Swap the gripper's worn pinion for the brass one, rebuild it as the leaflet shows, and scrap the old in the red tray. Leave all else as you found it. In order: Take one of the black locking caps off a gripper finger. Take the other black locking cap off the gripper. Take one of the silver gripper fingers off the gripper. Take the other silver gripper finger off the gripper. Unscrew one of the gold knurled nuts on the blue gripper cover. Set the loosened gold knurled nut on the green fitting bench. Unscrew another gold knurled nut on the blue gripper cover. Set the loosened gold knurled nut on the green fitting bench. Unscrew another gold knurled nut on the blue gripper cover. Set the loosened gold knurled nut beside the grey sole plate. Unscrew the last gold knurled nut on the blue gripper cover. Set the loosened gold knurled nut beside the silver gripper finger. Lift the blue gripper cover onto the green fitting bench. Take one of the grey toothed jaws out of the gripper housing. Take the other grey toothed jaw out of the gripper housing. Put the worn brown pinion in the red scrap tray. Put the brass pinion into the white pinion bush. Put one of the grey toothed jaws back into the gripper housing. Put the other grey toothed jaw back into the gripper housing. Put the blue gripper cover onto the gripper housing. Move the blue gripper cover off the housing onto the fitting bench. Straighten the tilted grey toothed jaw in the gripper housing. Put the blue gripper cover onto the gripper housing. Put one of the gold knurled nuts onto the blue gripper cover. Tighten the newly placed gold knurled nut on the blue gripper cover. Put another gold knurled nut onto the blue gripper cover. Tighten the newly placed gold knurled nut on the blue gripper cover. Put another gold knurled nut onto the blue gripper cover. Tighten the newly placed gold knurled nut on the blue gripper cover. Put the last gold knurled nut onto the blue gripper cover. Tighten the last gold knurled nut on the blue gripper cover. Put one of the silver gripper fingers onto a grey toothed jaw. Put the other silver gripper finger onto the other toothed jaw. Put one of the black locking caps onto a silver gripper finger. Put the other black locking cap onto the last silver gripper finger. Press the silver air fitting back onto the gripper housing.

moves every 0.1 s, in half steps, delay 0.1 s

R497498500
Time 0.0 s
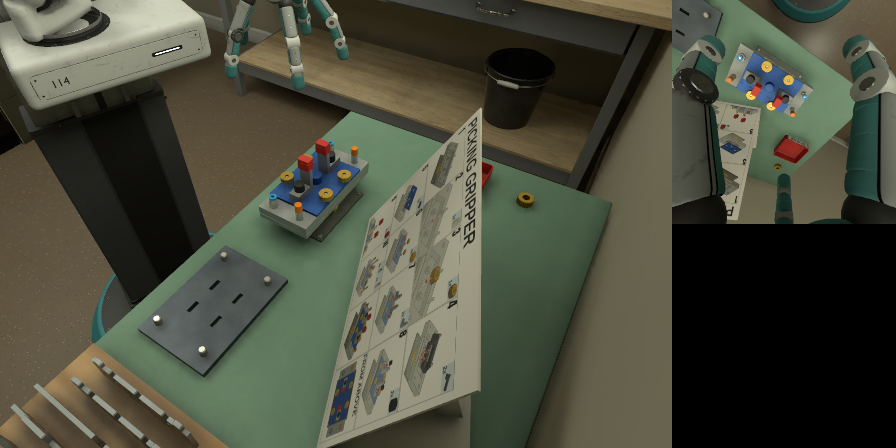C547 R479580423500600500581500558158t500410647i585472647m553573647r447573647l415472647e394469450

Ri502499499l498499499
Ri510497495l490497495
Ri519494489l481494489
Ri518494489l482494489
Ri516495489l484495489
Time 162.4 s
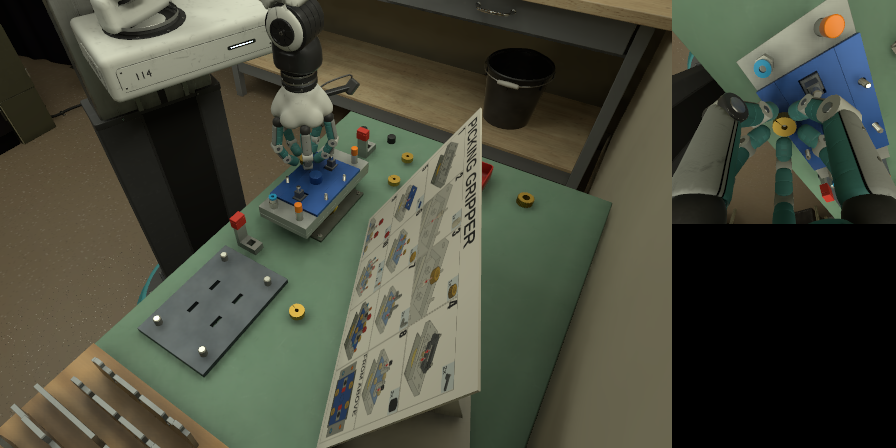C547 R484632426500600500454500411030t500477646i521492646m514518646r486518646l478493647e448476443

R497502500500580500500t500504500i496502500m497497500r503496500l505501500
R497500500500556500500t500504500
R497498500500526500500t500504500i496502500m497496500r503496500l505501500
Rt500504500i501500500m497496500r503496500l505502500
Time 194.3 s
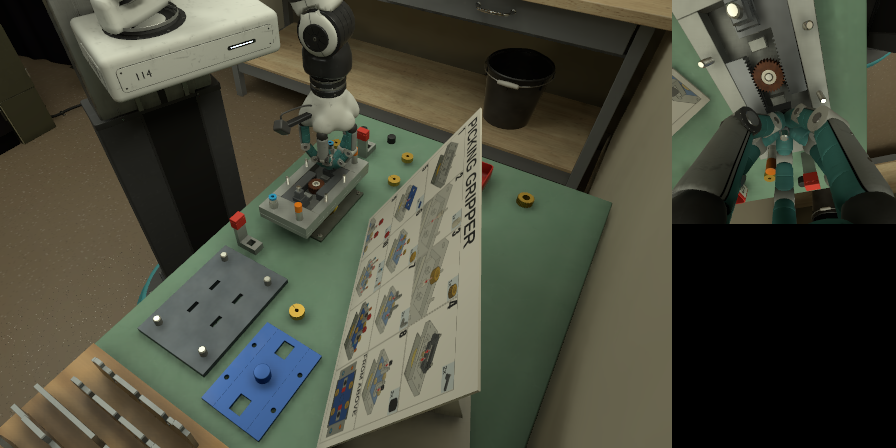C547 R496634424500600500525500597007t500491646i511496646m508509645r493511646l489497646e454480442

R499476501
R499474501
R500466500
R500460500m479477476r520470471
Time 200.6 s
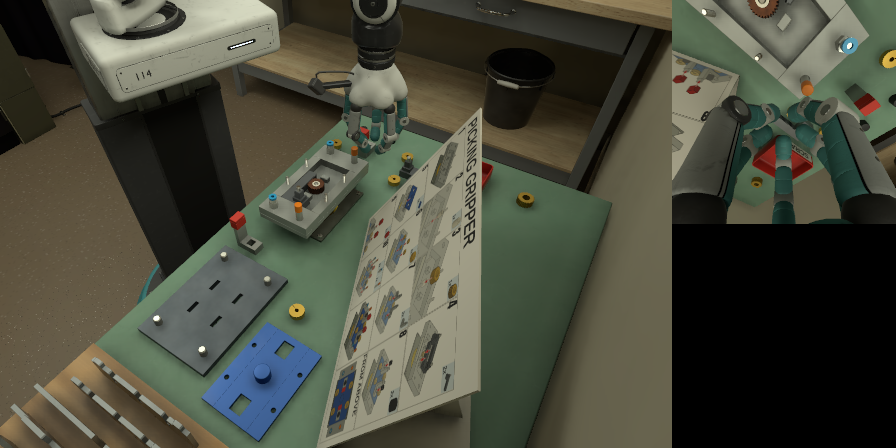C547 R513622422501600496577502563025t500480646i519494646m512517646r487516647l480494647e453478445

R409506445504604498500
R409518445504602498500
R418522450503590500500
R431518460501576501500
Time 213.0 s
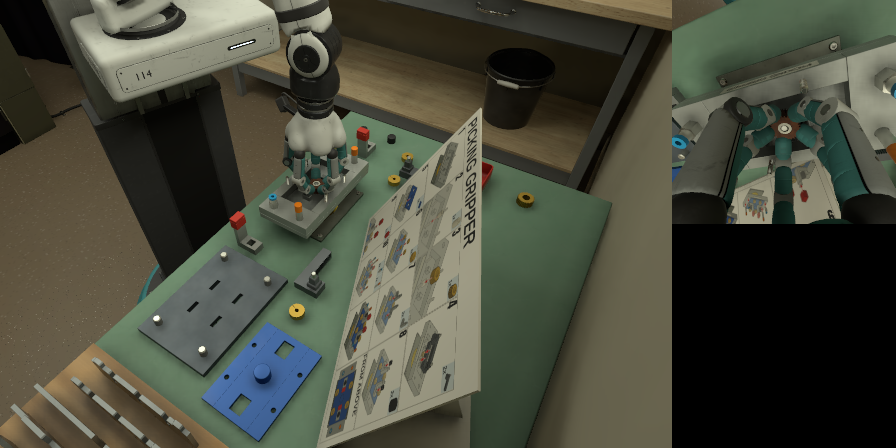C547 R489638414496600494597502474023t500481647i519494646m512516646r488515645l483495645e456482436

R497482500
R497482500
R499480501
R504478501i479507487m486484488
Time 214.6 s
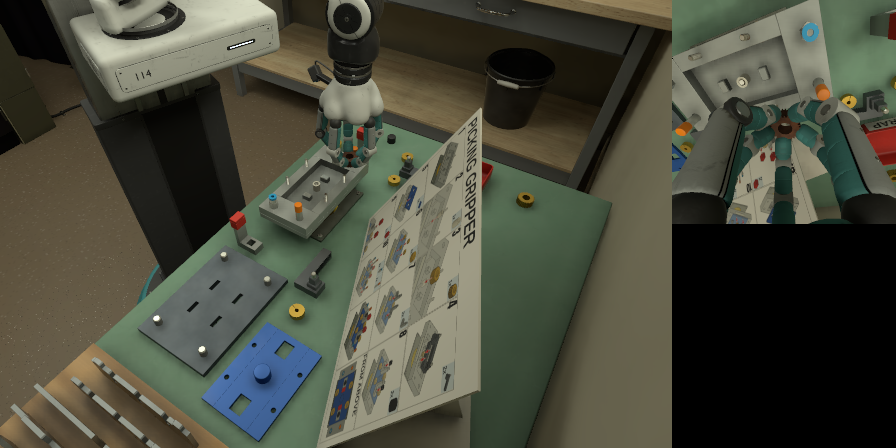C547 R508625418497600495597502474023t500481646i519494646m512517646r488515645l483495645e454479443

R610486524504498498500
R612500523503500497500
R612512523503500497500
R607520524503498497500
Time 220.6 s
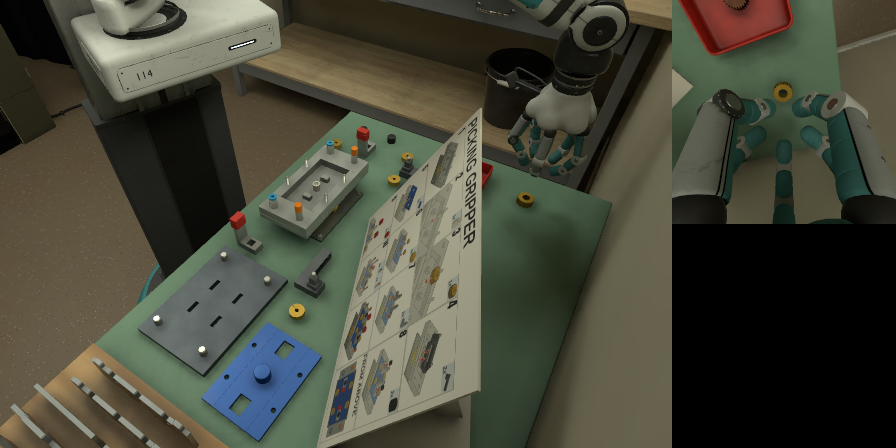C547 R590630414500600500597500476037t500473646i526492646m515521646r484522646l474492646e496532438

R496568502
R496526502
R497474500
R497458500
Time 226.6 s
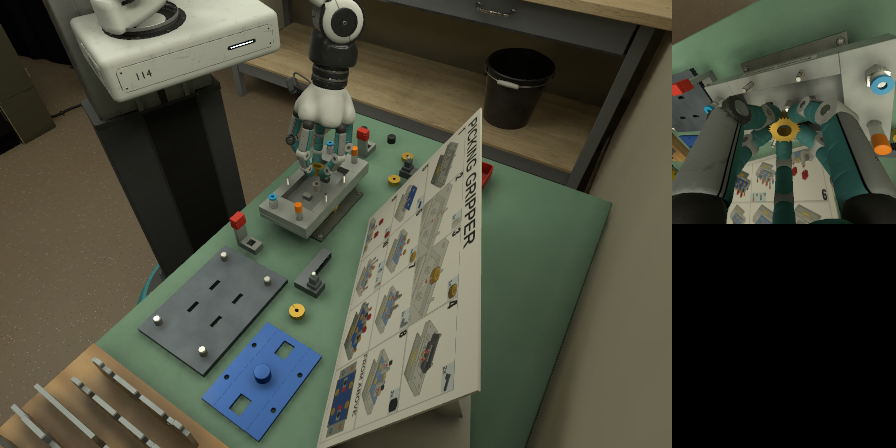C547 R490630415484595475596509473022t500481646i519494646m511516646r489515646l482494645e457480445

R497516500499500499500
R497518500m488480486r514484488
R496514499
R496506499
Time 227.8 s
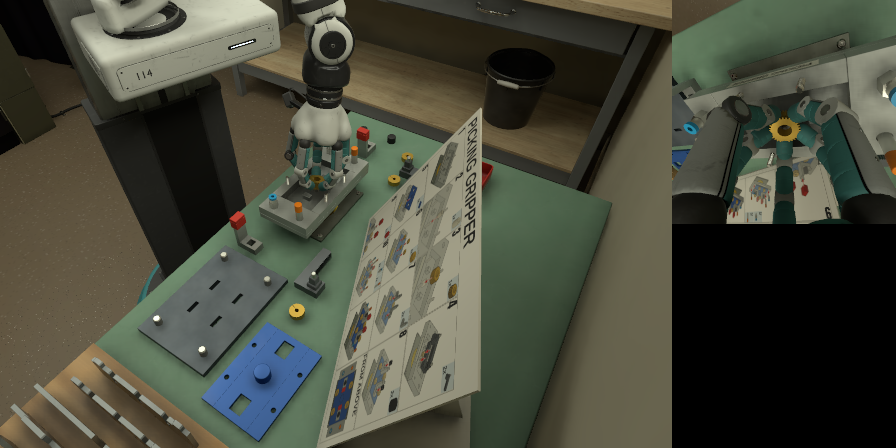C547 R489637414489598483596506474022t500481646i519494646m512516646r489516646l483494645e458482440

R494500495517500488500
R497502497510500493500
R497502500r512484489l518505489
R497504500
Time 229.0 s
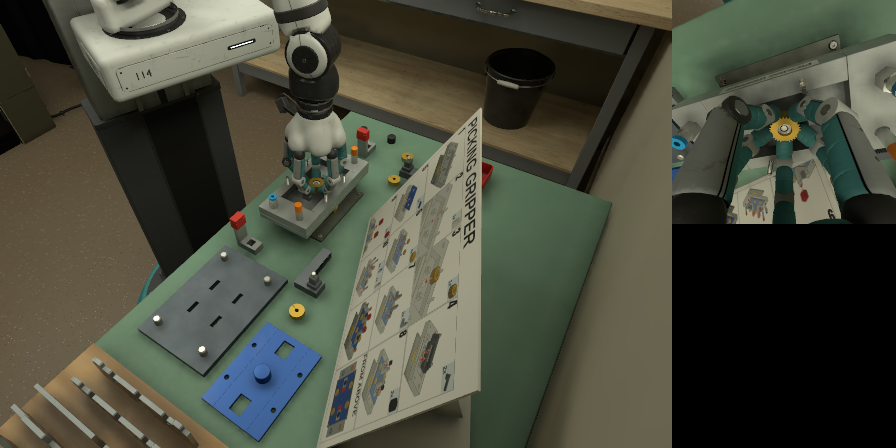C547 R489639414497600494597501474023t500481646i520494646m512516646r489516646l483494645e456482436

Rt500499500i500500499m500500499r499501500l499499500
Ri500501499m500501499r499501500l498499500
Rt500498499i502500499m501502499r498503500l496498500
Rm501502500l496498501
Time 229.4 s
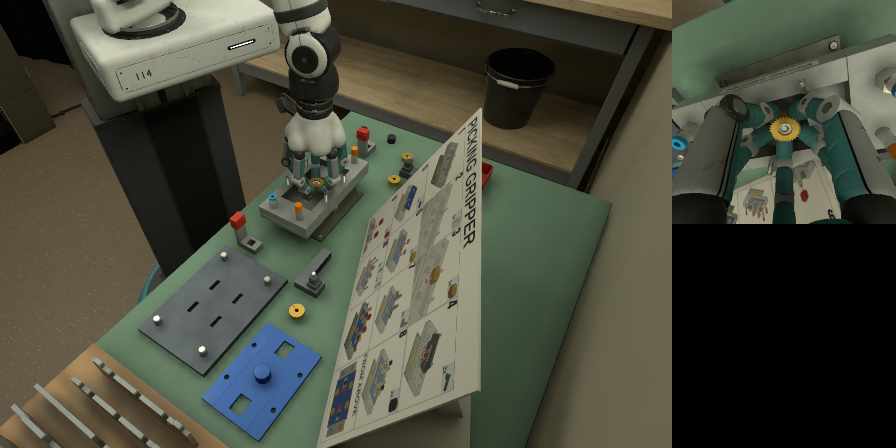C547 R489639414497600494597501474026t500479646i521492647m514517646r489516646l482494645e456482436

Rt500498500r497504501l495498502
Rt500499500r497505501
Rr497505502l495498502
Rr497506502l494498502
Rr496506503l494497503
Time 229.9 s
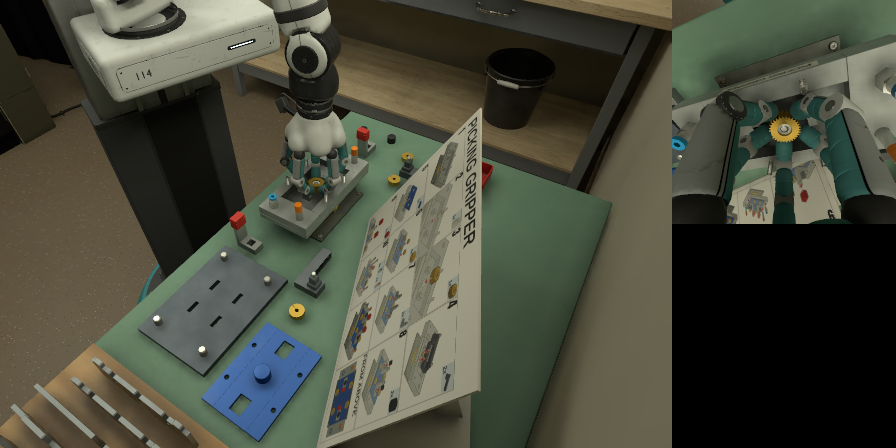C547 R489639414497600494597501474029t500477646i523492646m514519646r488516644l481494644e456482436

Rl493497503
Rr496506503
R497498500r496507503l493497503
Rl493497504
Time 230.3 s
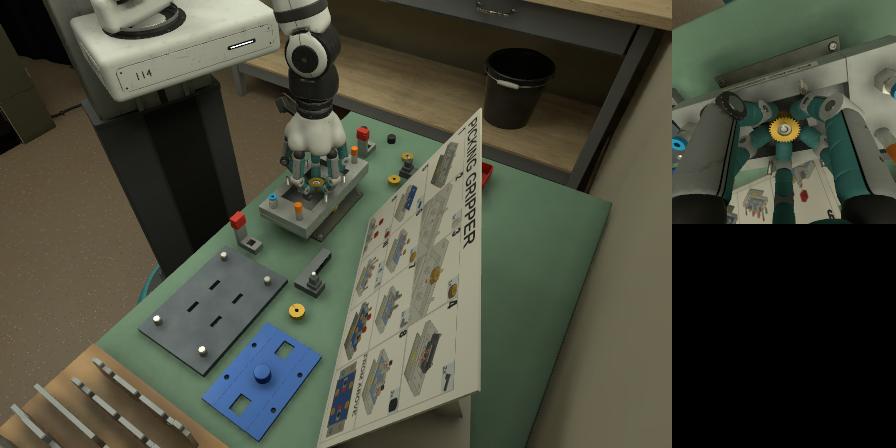C547 R489639414497600494597501474029t500477645i523492646m514519646r488517645l481494644e456482436

R499500499l493497504
hold
Rt500499500i501500500m501501500r497507502l492496503
Rt500497501i502499501m502502501r495509503l489496504
Ri503499501m502502500r495510503l488495504
Rt500497501r494510503l487495504
Rt500497501r494511503l486495504
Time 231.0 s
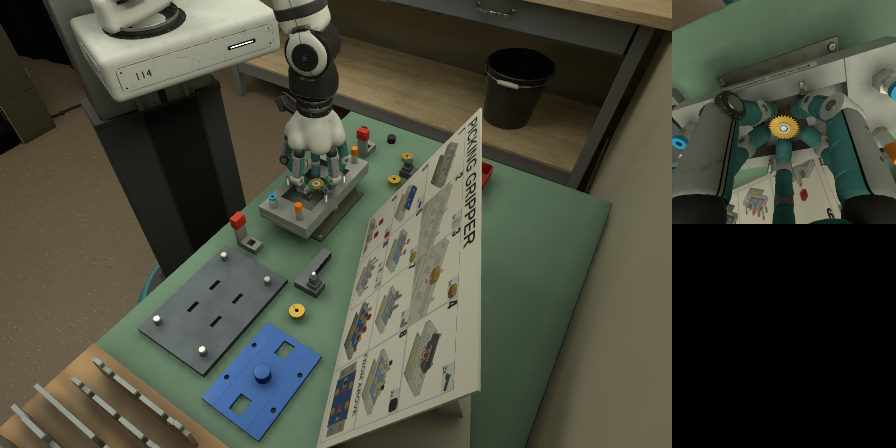C547 R489638414497600494597501474033t500476646i524492646m515521647r486519646l478493645e456482436

Rt500496501l486495504
Rr494511504l486496504
Rt500496502
R497494497t500495502r494511504l486496504
R498482496t500497502i499501500r496508504l490497504
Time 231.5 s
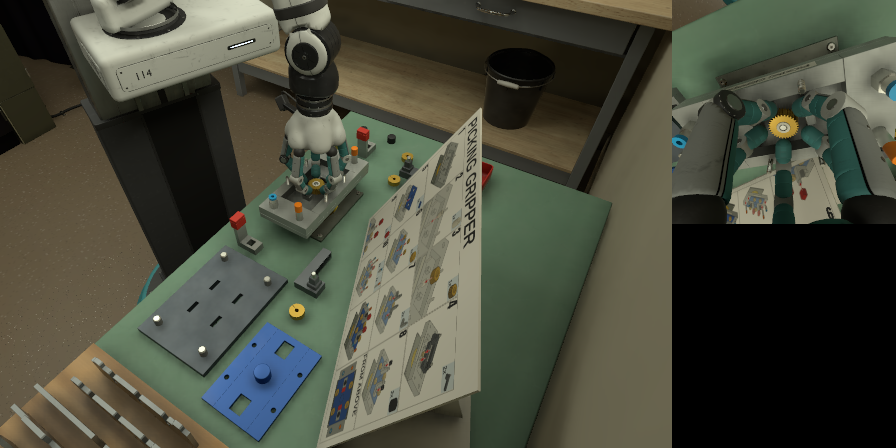C547 R489638414497600494597501474036t500475646i526491647m516521646r484521646l475491646e456482437

R497470492t500503501i495502500m498497501r502499501l504502500
R499458483501502499500t500506500r504495500l510504498
R497452451501510499500t500507499i495502500m497497500r506491498l511504498
R497450418503516497500m497496499l509503498
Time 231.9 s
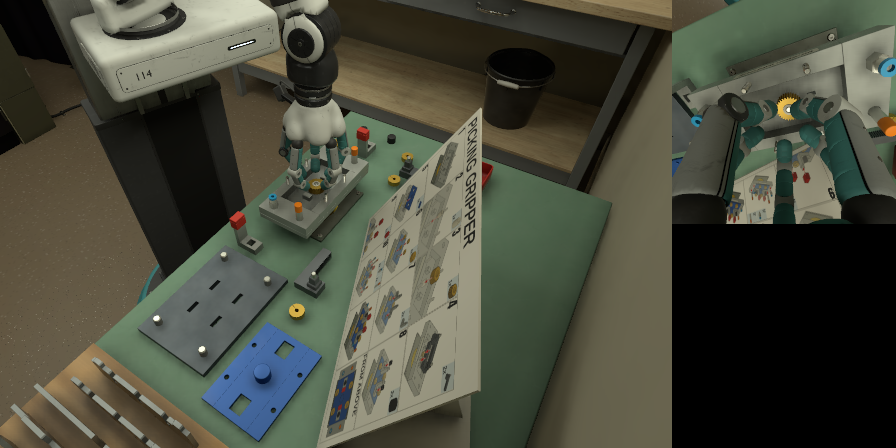C547 R489632412497600494596501473035t500476647i523493647m515520647r484523648l471491648e450479438

R497480462503508500500t500504498i496501498m497496498r503495497l506502497
R497518535499494501500t500509496i488504494m492489494r508489494l512504494
R498512528499494501500t500500501i499500500m499499500r500499500l502501500
R498482468500506500500t500497502i502499502
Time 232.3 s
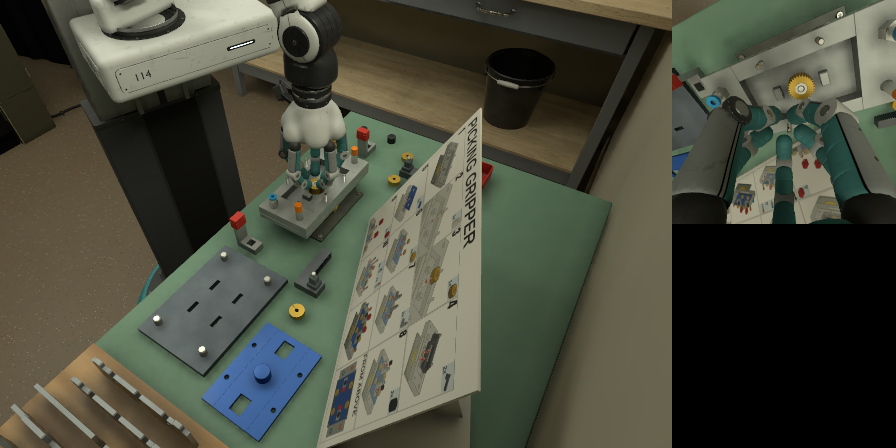C547 R489629407497600495595501470016t500484644i515495644m509513644r491513644l483495644e448478437

R497466412503516497500t500495502i506498503m503505503
R495466388503520497500l498499501
R496494384503522497500
R499528390503522497500
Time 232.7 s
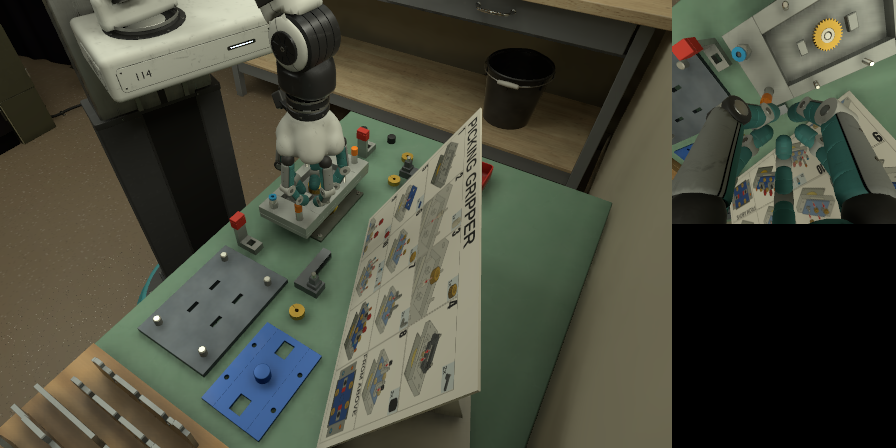C547 R489623387499600497591500458024t500480647i519494647m512516646r488516646l481494646e445478432

R500548404501518499500
R499548419501514499500
R497536442500510497500
R496522463499508499500
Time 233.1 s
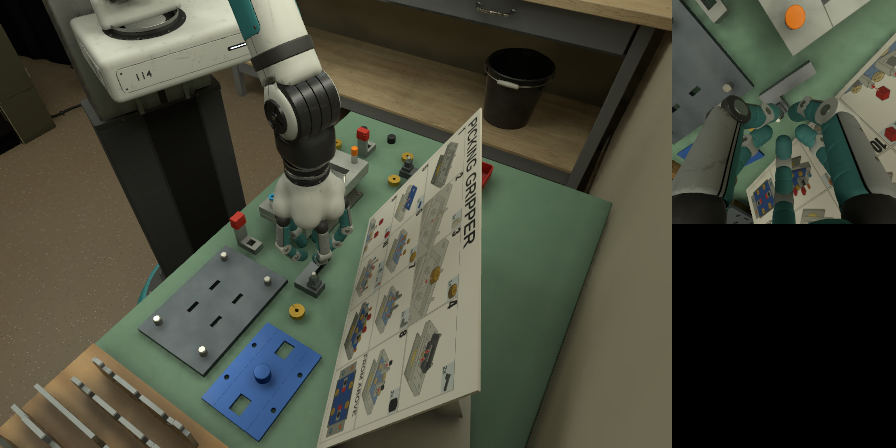C547 R490633367500600500585501447024t500480646i520494647m512517646r488516647l480494646e450488416

R497510483
hold
hold
hold
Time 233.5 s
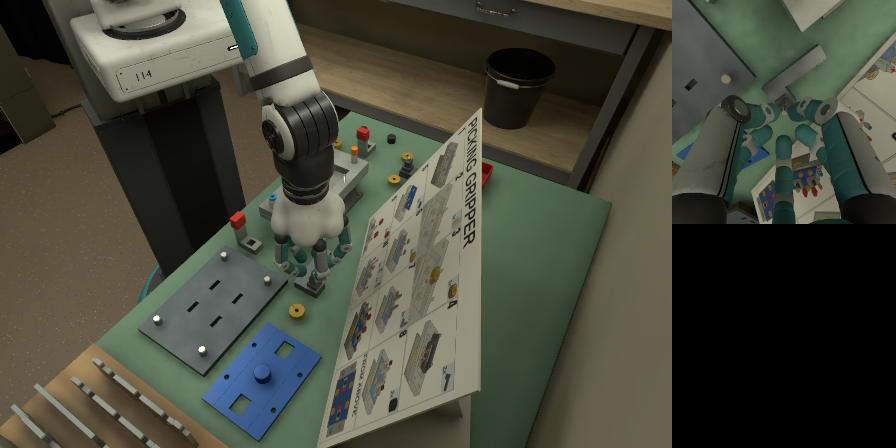C547 R490635364500600500583500445024t500480646i520494647m512517646r488516647l480494646e451491412

hold
R499504501
R499512501
R497530500
R496546502500498500500
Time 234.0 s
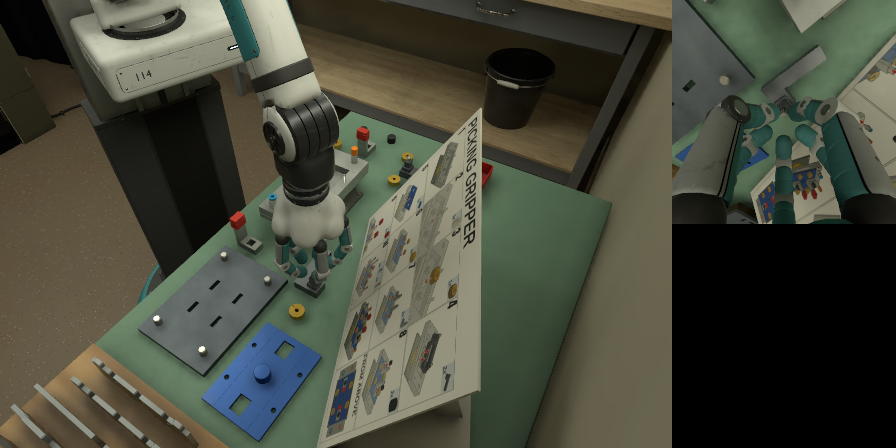C547 R490636364500600500583500445024t500480646i520494647m512517646r488516647l480494646e451492412

R496540502
R497524500t500501500i498501500m500499500r501499500l501500500
Rt500505500i495502500m498496500r503496500l504501500
R499500501
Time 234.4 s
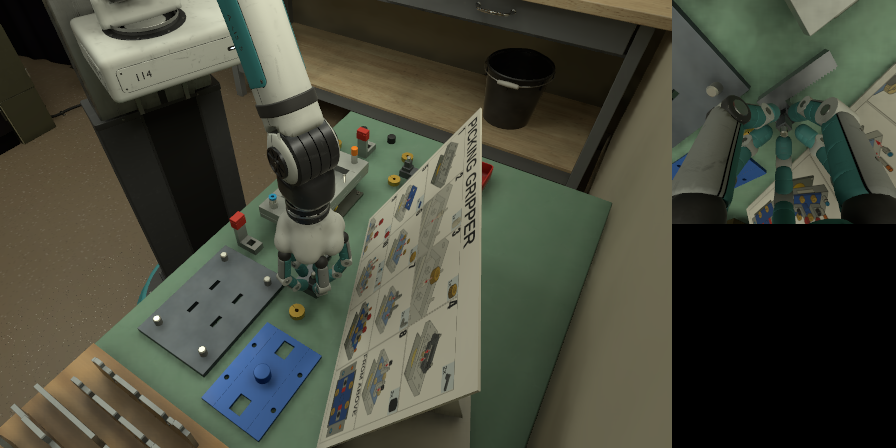C547 R490645364500600500584500446024t500480646i519494647m512517646r488516647l480494646e454497408

Rt500505500i495502500m497496500r503496500l504502500
Rt500505500i494502500m497496500r503496500l505502500
Rt500505500i495502500m497496500r503496500
Rt500505500i494502499m497496500r501500499l505501500
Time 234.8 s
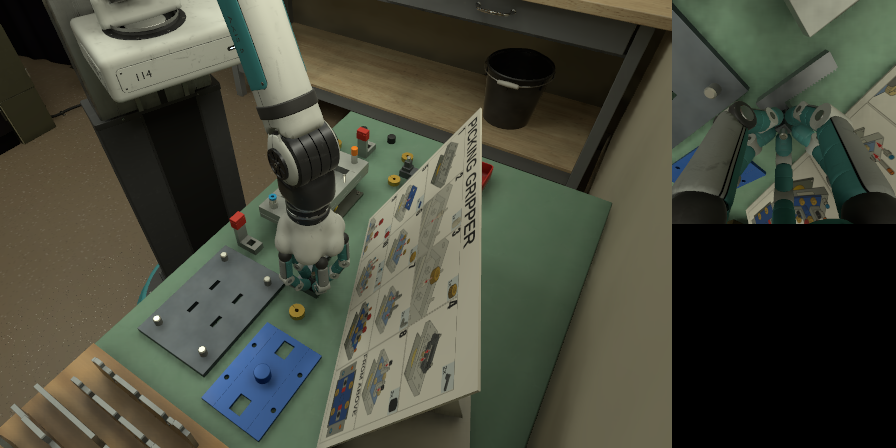C547 R490645364500600500584500446014t500486647i514496647m509512647r491512647l485495647e455497408

Rt500500499i498500499m500500499r500500499l503501500
Rt500510494i485504491m491488491r510487491l514504492
R497500500t500519487i473508480m484477480r517475480l526508481
Rt500525482i465511470m479471471r522469471l534510470
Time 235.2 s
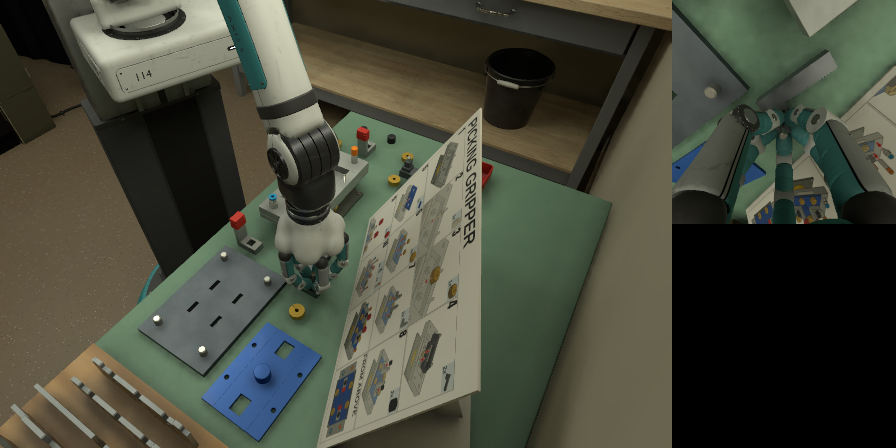C547 R490645364500600500584500446011t500487646i511497647m508511647r492512647l487496647e455497408

Rt500525482m480472472l533511471
Ri466511469m481473473r520472472
Rm483473474r518472474l532510472
Ri465511469
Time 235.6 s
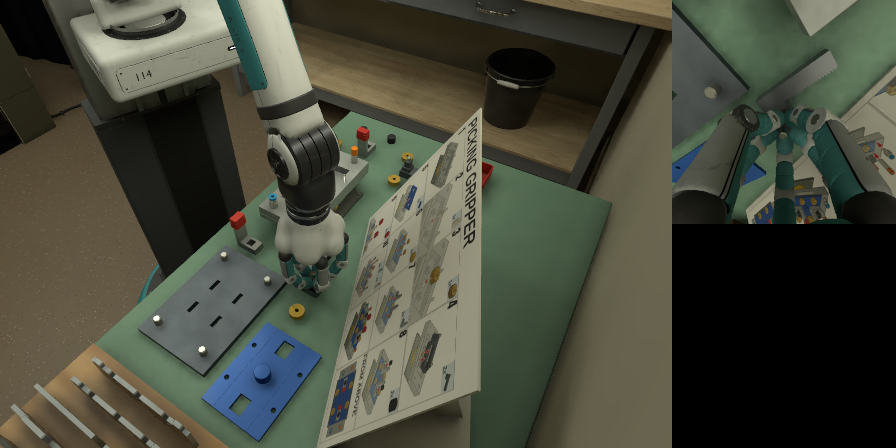C547 R490645364500600500584500445007t500488646i511496647m506510645r494510646l489497646e455497408

R497496500
R497484500
R496466502
R496440507m484473475r517472475l531509473
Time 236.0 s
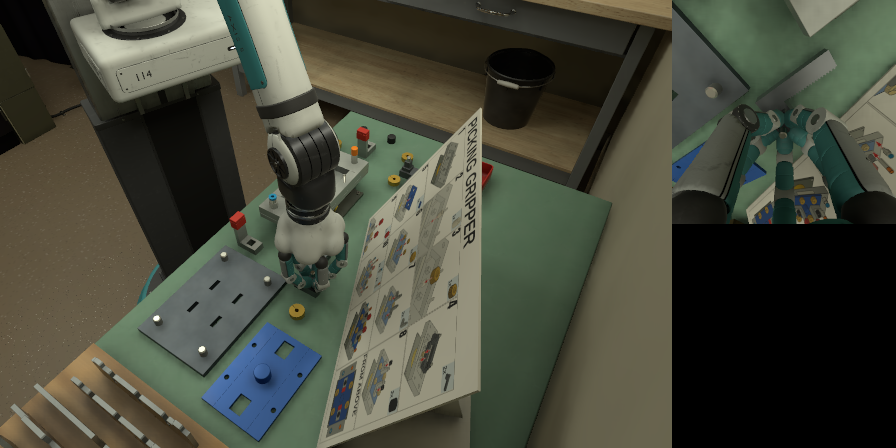C547 R490645364500600500584500445007t500488646i511497647m506509645r494510646l489497646e454496408

R496420513
R496424516
R495448511501500499500
R497508497
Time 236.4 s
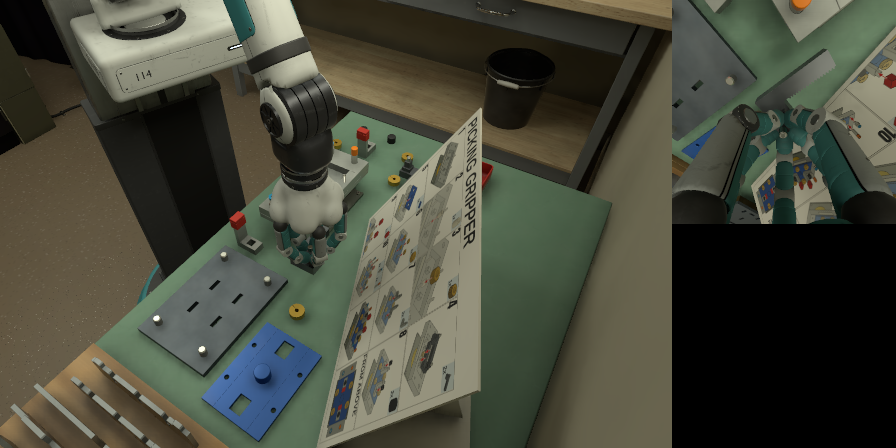C547 R489631366500600499584500446007t500488646i511497647m506509645r494509646l489497646e449487416

R501552487m485472475r516472475
R497500503
R491418530
R485388560497500497500
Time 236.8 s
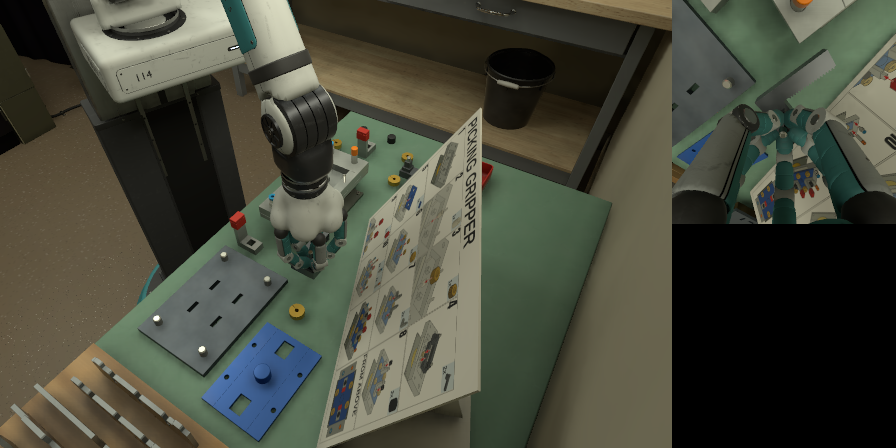C547 R489634366500600500584500445006t500488646i511497647m506509645r494509646l489497646e449489415

R481406581498500496500
R480456600500500497500
R479504610500500497500t500526481m486472476r515472476l532508473
R480532600500500497500
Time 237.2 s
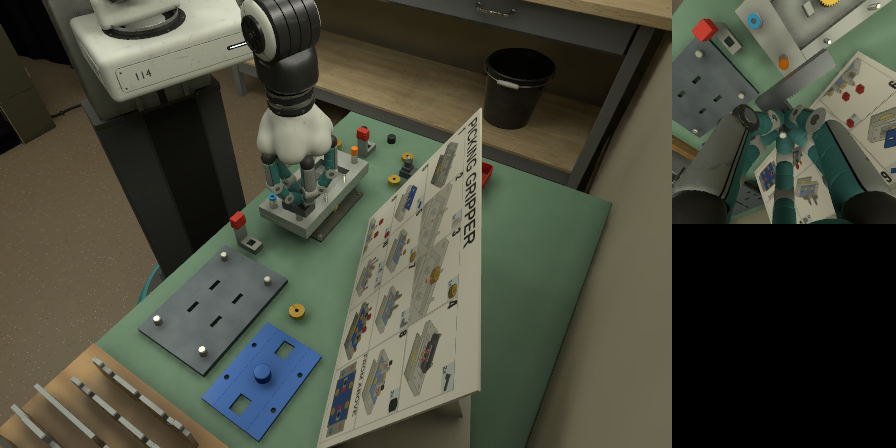C547 R486614383503600498584497445006t500488646i511497647m506509645r494509646l489497646e438475433

R480538583500500497500
R485530557501500496500
R491518536
R495508517
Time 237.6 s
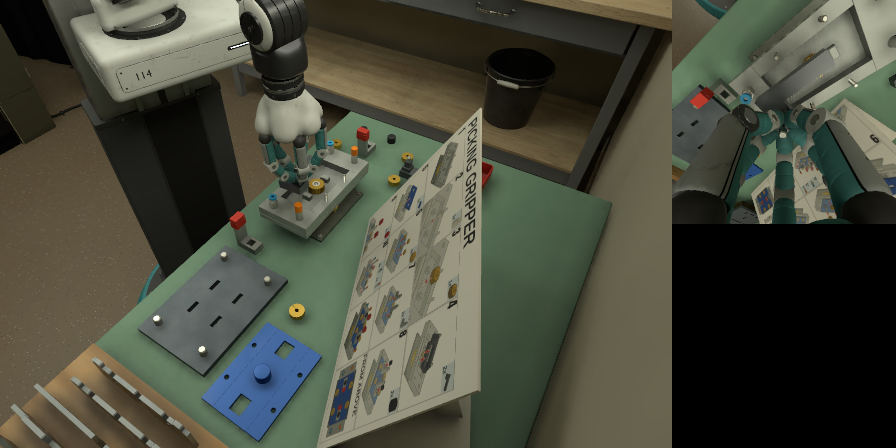C547 R483621400504600497584495445006t500488646i511496647m506509645r494509646l489496646e437473439

Ri465512468m487472476r514472477
hold
hold
R499510499501500499500
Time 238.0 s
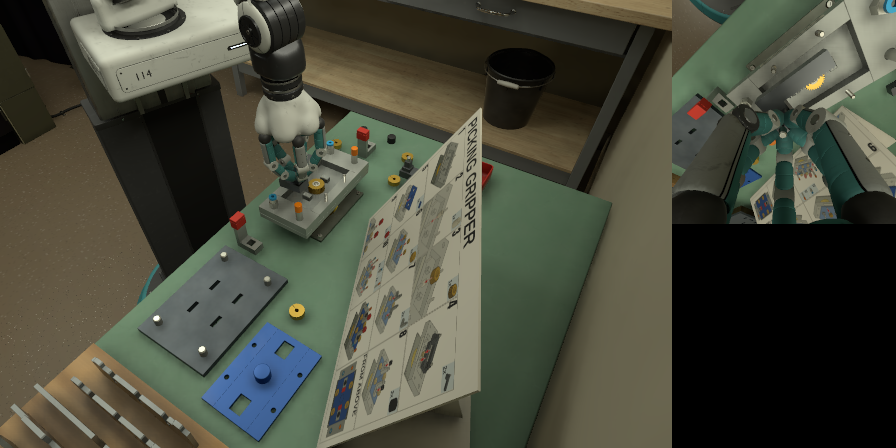C547 R482623404505600498584494445006t500488646i511497647m506509645r494509646l489496646e438474439

R499522499503500497500
R499518499m488472476r513473477
R497510500
R497510500
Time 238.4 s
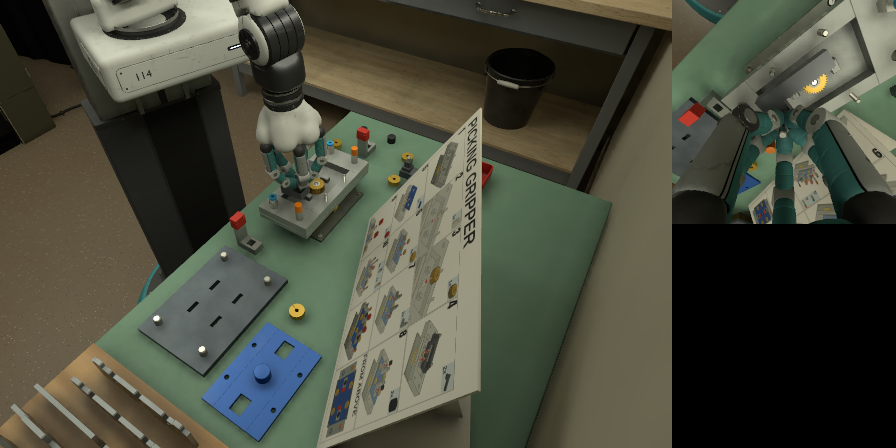C547 R483627403507600499584494445006t500488646i511497647m506509645r494509646l489496646e440475436

R497512500501502499500t500526480i465512467r512473478l532508472
R497508500
R496504502
R494500503m489472477r512473479
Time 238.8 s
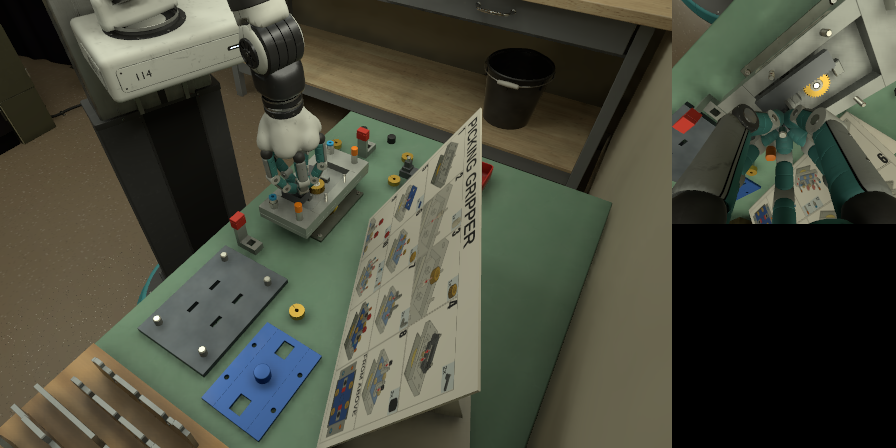C547 R483630403507600499583494445006t500488646i511497647m506509645r494509646l489496646e443477434

hold
R496498502502500504500
R497500500504500507500
R500502500506500508500r511473479
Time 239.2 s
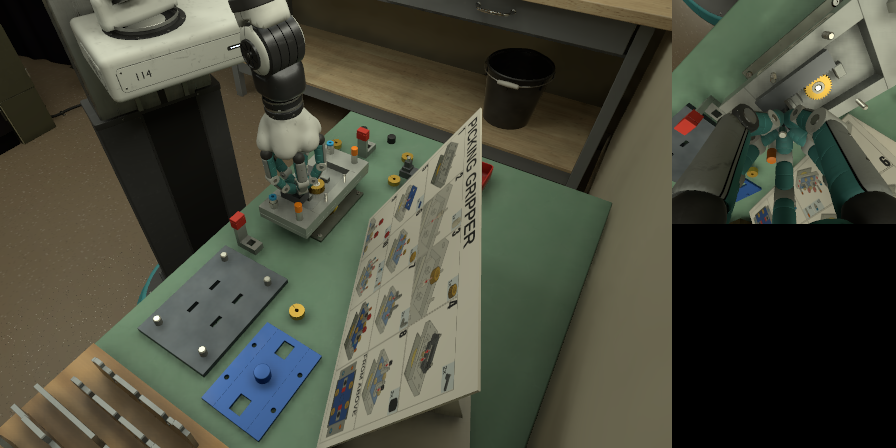C547 R482630403505600500583496445007t500488646i511496647m506509645r494509646l489496646e443477434

R500504500506500508500
R500506500
R499506499503500503500t501527480i464512466r510473480
hold
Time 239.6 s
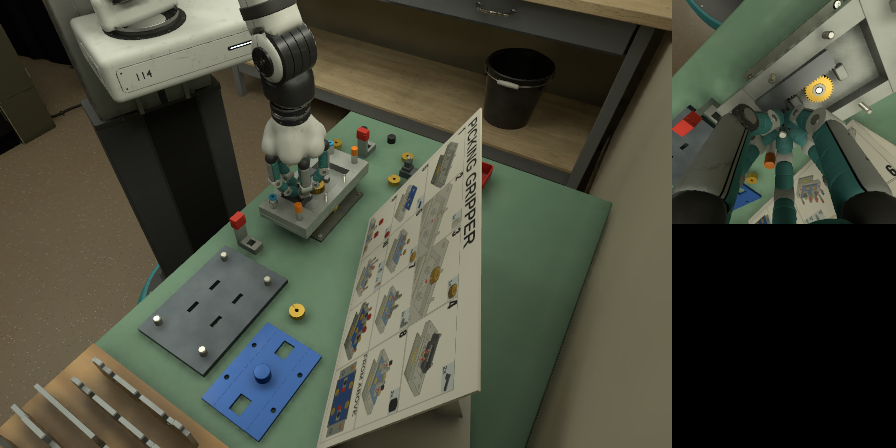C547 R483632403500600503583501445007t500488646i511497647m506509645r494509646l489496646e446479432

R497498500m490472478
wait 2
R499502501
R499510501t500521486i471510476m489480485r510481487l526507480
R497508500t500508496i489504494m497492496r502492497l510503495
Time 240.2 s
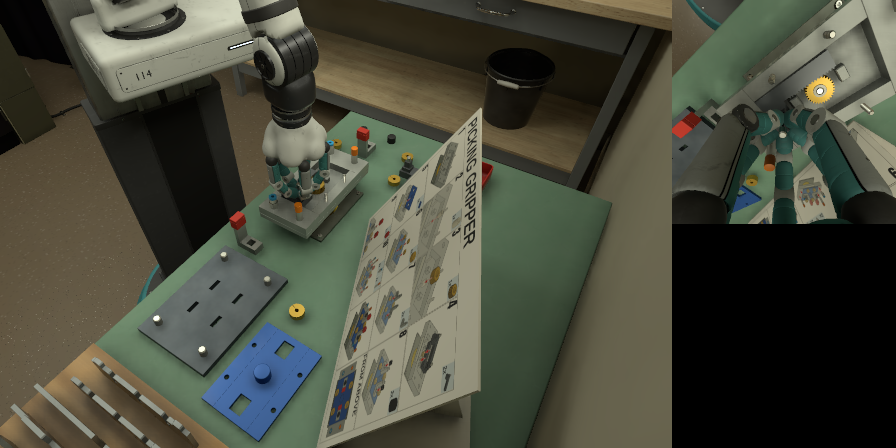C547 R483633403500600504583502445007t500488646i510496647m507509645r494509646l489496646e447480431

Rt500499500i501500500m501500500r499500500l499500500
hold
R497500500t500499499i500500499m500500499r499501499
Ri500500499m500500499r500500499l500500499
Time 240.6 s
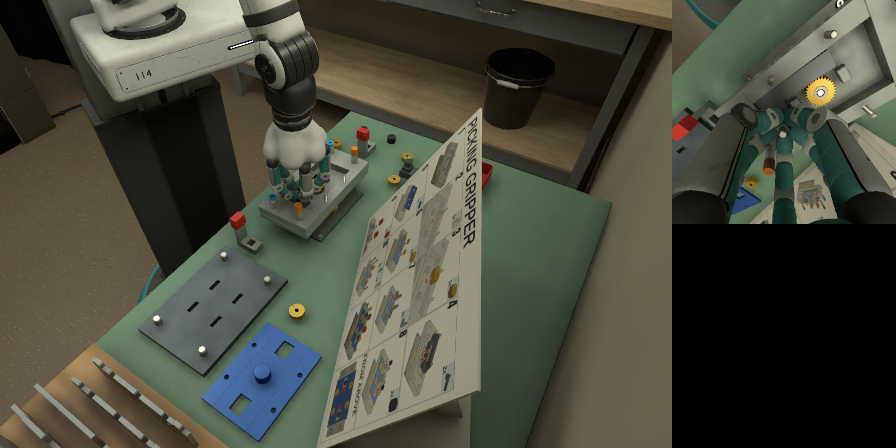C547 R483634403500600504583502445011t500485647i513496647m508511646r493511646l487496647e448480430

Rt500498499i502499499m502502499r499502499l498499499
Rt500494500i508497499m504505500r496505500l494498500
Rt500494500i508497499m505506500r495506500l493498500
Rt500496500i506498500m503504501r496504501l495499501
Rt500499500i502500501
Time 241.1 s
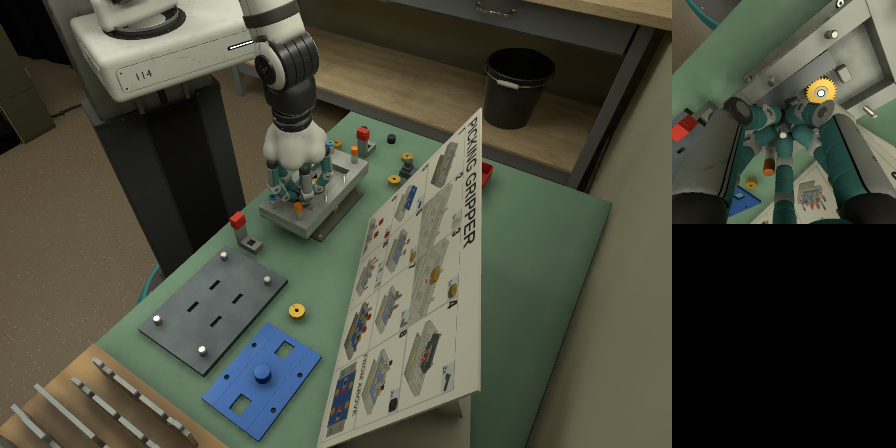C547 R483634403500600504583502445020t500480646i518494646m510514646r490515645l483494646e448480430

hold
hold
R497484500i499500500
R499470501500498500500
R509460508500486500500
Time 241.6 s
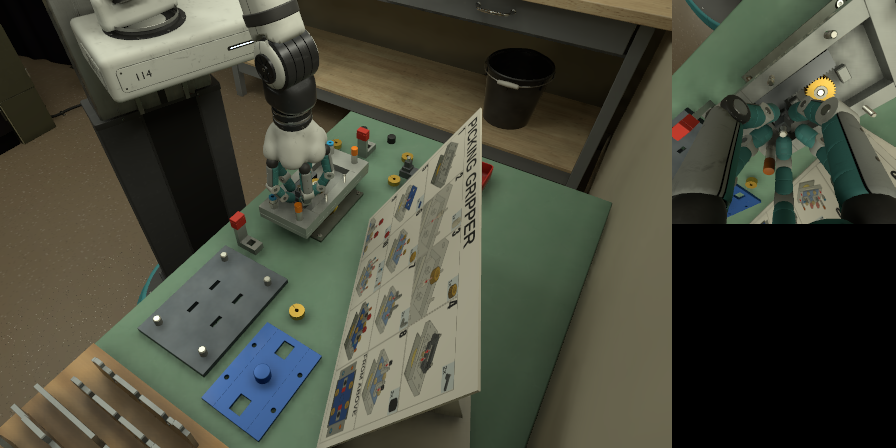C547 R483634403500600504583502445025t500479646i520494647m512516646r488517646l480494647e447480431

R526454519500470500500
R555456535500442497500
R579464550498416496500
R581480551500414497500
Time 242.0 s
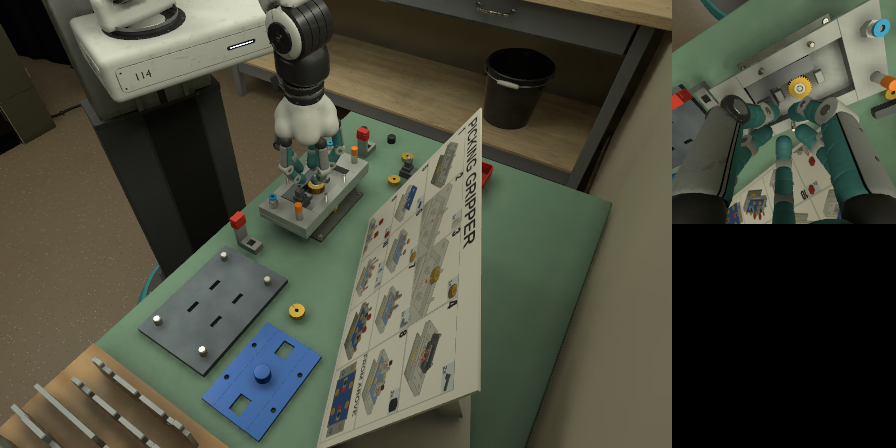C547 R490624407500600503595501468025t500479646i520494647m512516646r488517646l480494647e444476438

R574494547500420497500
R579508550500414497500
R588518555500406497500
R592530559498402496500
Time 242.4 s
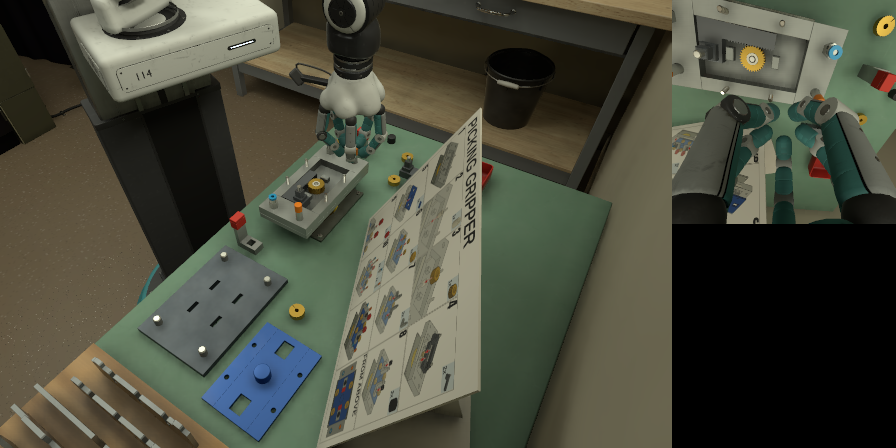C547 R506621417499600502597500525025t500479646i520494647m512516646r488517646l480494647e452478442

R588538558498404496500
R577540550500416497500
R562538539500430497500
R543528527500452497500
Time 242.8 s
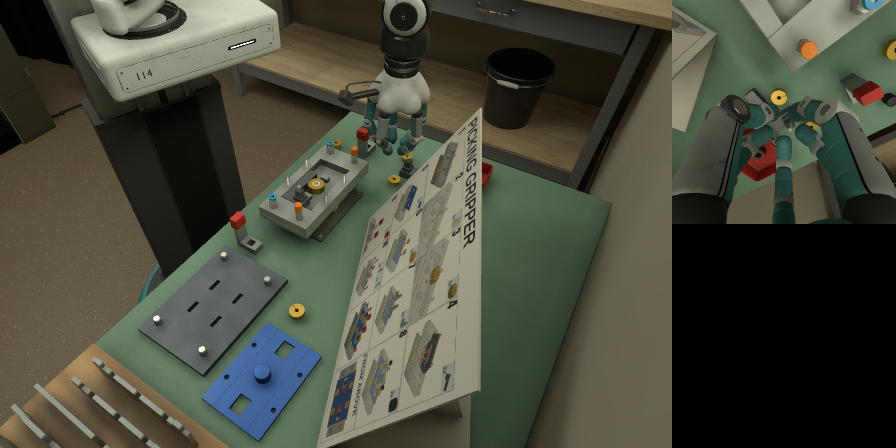C547 R526629430499600501555500583025t500479646i520494647m512516646r488517646l480494647e467487446

R525516518500470497500
R509506508
R500500503
R497498500500500500500
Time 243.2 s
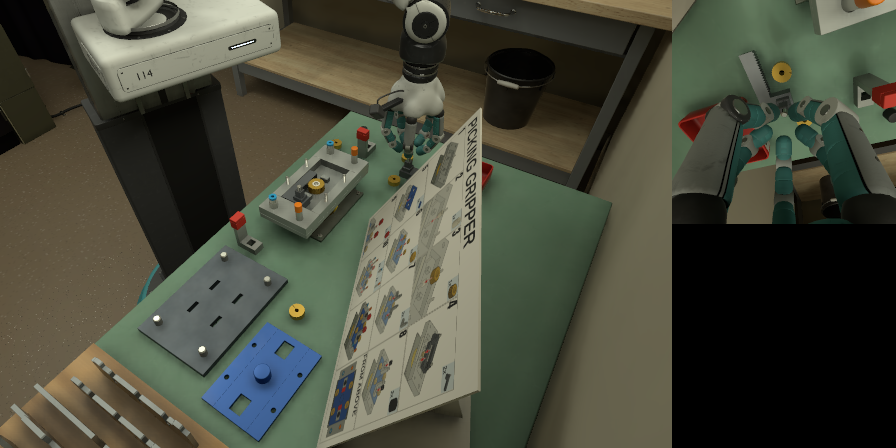C547 R535635436500600500525500597025t500479646i520494647m512516646r488517646l480494647e473492448

hold
hold
R497506500
R497516500500502500500
